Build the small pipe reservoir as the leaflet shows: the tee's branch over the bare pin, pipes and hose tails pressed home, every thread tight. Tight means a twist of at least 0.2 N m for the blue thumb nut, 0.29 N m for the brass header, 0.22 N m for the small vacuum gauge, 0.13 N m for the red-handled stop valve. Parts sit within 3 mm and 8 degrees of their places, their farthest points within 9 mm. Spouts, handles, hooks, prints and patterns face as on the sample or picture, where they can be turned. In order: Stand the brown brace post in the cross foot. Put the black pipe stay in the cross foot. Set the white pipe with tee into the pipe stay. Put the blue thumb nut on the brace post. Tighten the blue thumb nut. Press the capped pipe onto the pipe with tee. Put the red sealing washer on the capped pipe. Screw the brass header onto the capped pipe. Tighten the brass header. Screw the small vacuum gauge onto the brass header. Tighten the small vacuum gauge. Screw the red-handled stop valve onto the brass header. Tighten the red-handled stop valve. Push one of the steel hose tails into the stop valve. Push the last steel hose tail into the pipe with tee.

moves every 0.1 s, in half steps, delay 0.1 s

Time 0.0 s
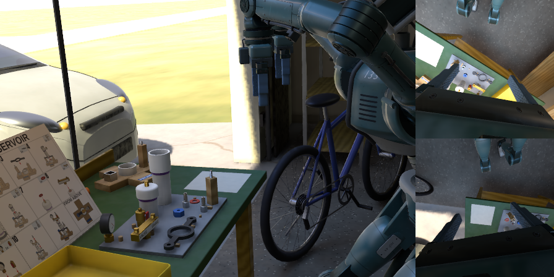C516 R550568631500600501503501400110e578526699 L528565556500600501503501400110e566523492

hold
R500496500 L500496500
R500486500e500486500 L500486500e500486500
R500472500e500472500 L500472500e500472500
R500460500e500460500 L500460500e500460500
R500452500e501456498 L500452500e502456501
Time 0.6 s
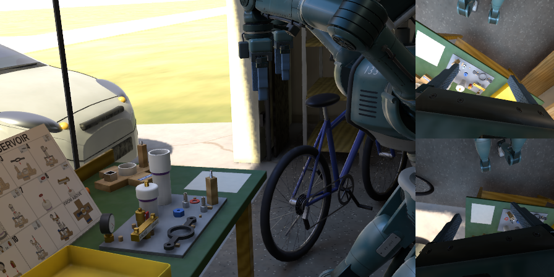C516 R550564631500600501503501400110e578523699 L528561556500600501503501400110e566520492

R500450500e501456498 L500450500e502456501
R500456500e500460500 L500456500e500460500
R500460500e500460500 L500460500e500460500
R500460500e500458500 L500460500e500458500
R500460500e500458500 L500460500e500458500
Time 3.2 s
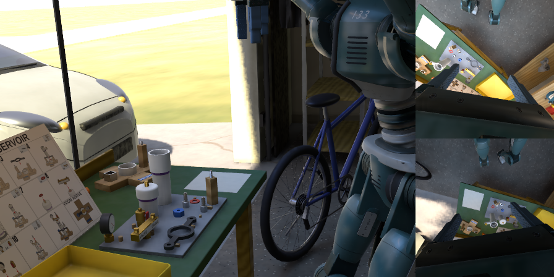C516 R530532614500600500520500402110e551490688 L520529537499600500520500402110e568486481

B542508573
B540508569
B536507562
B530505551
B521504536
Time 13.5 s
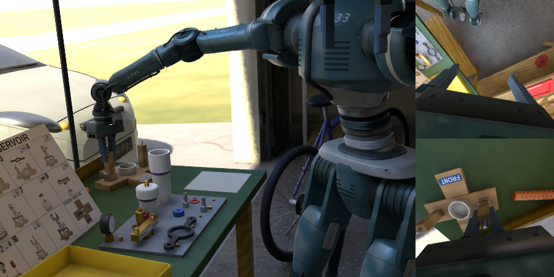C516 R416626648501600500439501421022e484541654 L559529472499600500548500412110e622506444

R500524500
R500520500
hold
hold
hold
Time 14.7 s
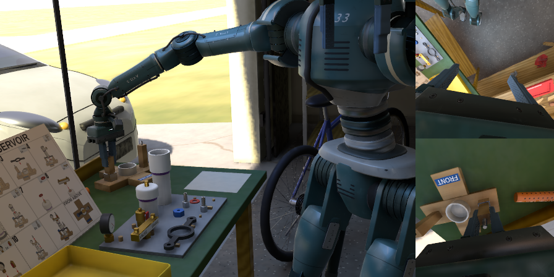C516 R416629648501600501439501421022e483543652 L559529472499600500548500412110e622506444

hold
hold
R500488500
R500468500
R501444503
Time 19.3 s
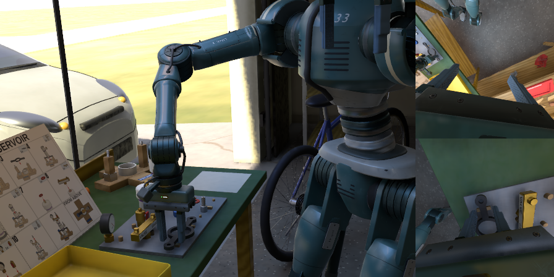C516 R471642535500600500405500531036e477547598 L559529472499600500548500412110e622506444

hold
hold
hold
hold
hold
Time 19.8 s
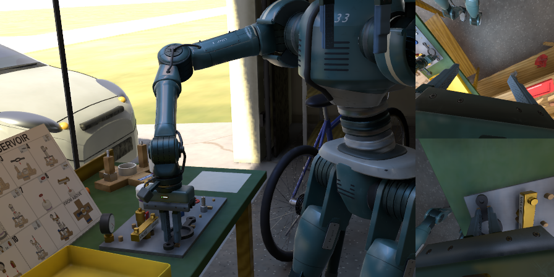C516 R471642535500600500405500531014e477547598 L559529472499600500548500412110e622506444

hold
hold
R500480500
R500458504
R494434517500502500500
R486422534500504500500
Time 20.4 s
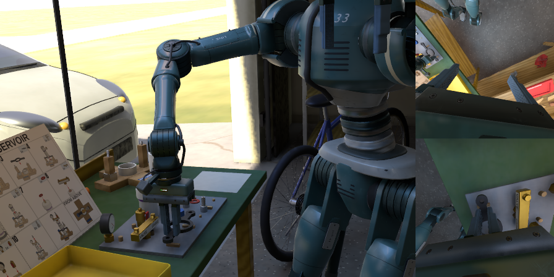C516 R471637536500600500405500531013e476544599 L559529472499600500548500412110e622506444

R474418555500506500500
R469420575501508498500
R465420584501508498500
R463420583503508499500
R462422585502508501500e513454587
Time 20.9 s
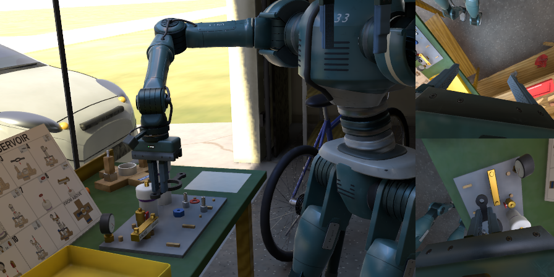C516 R463615553500600500407500537013e473531619 L559529472499600500548500412110e622506444

R461426587500508500500e519462586
R459440595501508498500e525474587
R456456602503508499500e528486582 L500500500
R453476607502508501500
R451490611500508500500
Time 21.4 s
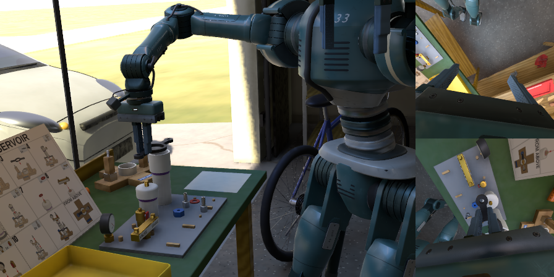C516 R453599578500600500410500544013e479523642 L559529472499600500548500412110e622506444

R450498613500508500500
R450500613502510501500
R451500611502510501500
R451502611500508500500
R451508611500508500500e525506532
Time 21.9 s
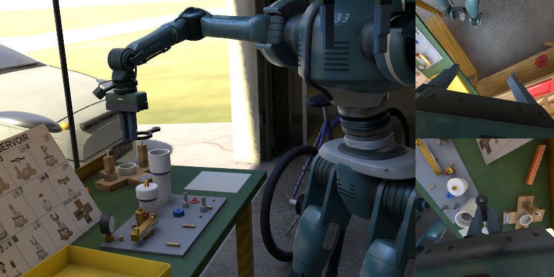C516 R440598608500600500414500552013e488526660 L559529472499600500548500412110e622506444

R450514613502508501500
R450516608502508501500
R452522609502508501500
R454522606502508501500
R456524602502508501500
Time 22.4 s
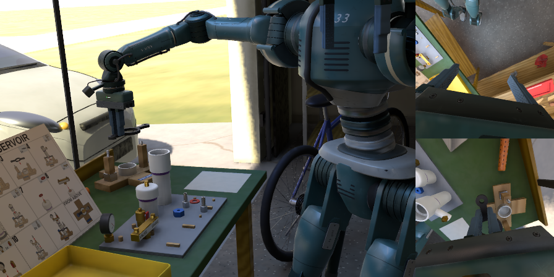C516 R427603637501600500418500558013e493529667 L559529472499600500548500412110e622506444

R464530579500506500500
R473536554500504500500
R484536528
R495530511
R499516502
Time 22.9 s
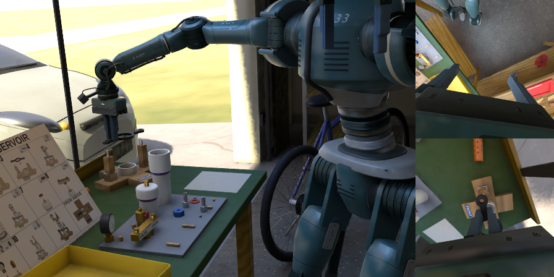C516 R420611653501600500421501561013e490533663 L559529472499600500548500412110e622506444

R500506500
hold
hold
hold
R500508500
R501516498
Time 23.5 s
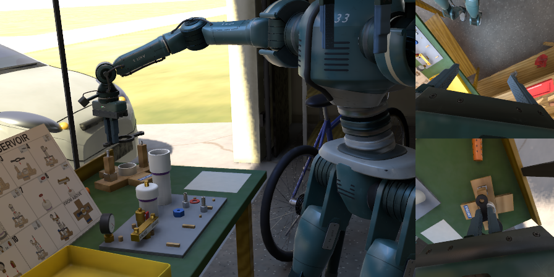C516 R420613653501600500421501561013e490533663 L559529472499600500548500412110e622506444

R501520498
R498518499
R500518500
R500516500
R500518500
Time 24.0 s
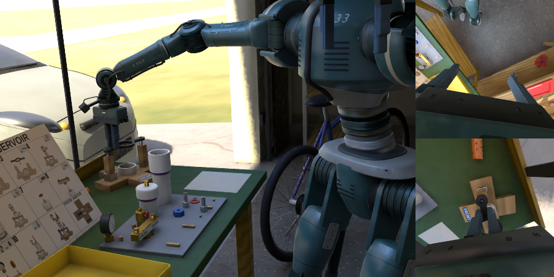C516 R420618653501600500421501561013e489535662 L559529472499600500548500412110e622506444

R500518500
R500516500
R500514500
R500508500
hold
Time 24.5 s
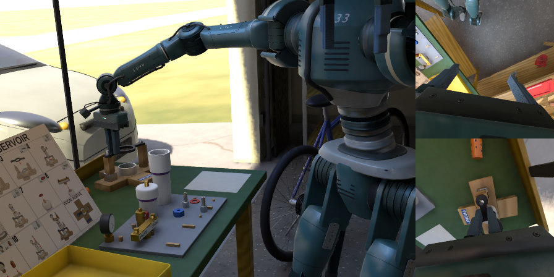C516 R420621653501600500421501561013e488537660 L559529472499600500548500412110e622506444

hold
R499506502500502500514
hold
hold
hold
R503494499e499492502
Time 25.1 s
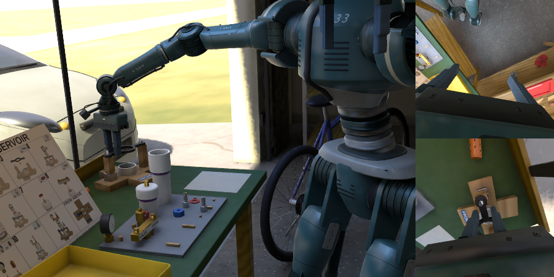C516 R420622653501600500421501561027e488537660 L559529472499600500548500412110e622506444

R501476498e501484506
R503456495500500500508
R515448484
R530448464500500500521
R550458437
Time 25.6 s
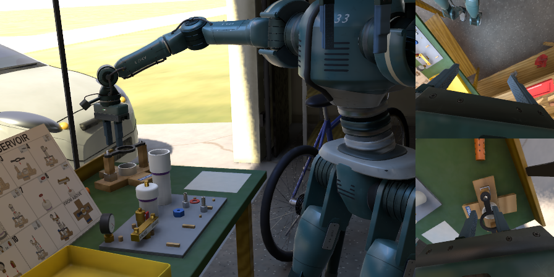C516 R422613651501600500421500561039e490533663 L559529472499600500548500412110e622506444

R567468414500500500524
R577472402
R577474402498502499513
R578474400498502499500
R580474401498502499505e499488497
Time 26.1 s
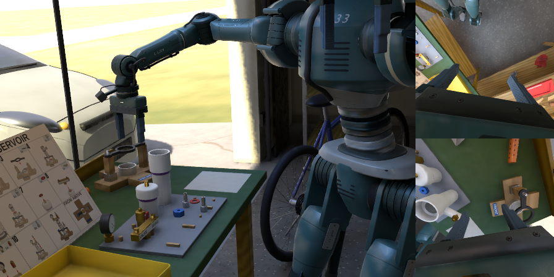C516 R440605628500600500422500562073e497531671 L559529472499600500548500412110e622506444

R577476405
R571478410499500497503
R557492429
R541508448
R523522472
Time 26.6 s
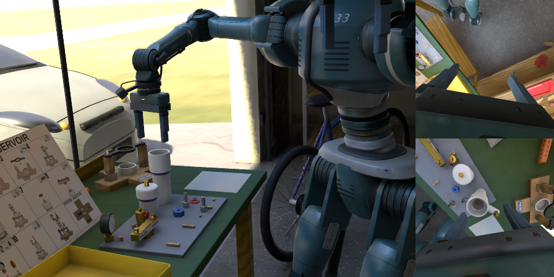C516 R457600606500600500422500562081e495528669 L559529472499600500548500412110e622506444

R510528488
R504520498500500500500
R500508500
hold
hold
hold
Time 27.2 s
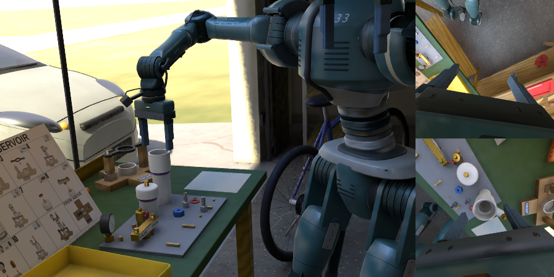C516 R459605603500600500422500562081e493528667 L559529472499600500548500412110e622506444

R502518504
R504536505
R504548505
R502550501e490504489
R500544500
